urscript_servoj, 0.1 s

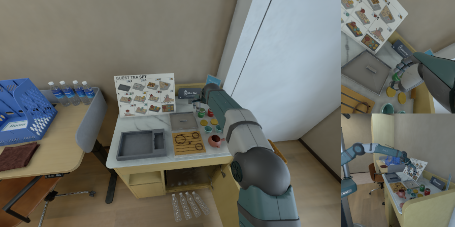R joints -61 48 56 40 0, 403 660 169, 0 0 -100, 48 88 0, 27, tips 15 26 124, 24 68 125, 7 68 126. Torso joints 630. Base. Head 60 45. Camera -20 244 695, 35 62 -70, 87 -50 0
servoj([-1.0712, 0.8359, 0.9701, 0.6927, -0.0019])
rq_move(182)
set_thumb([0.015, 0.026, 0.124])
set_index([0.024, 0.068, 0.125])
set_middle([0.007, 0.068, 0.126])
set_torso([0.630])
set_base([0.000, 0.000, 0.0000])
set_head([1.0491, 0.7786])

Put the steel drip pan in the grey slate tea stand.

servoj([-1.1140, 0.9463, 0.8660, 0.6828, 0.0012])
set_index([0.024, 0.068, 0.126])
set_middle([0.006, 0.068, 0.125])
set_head([1.0467, 0.7789])
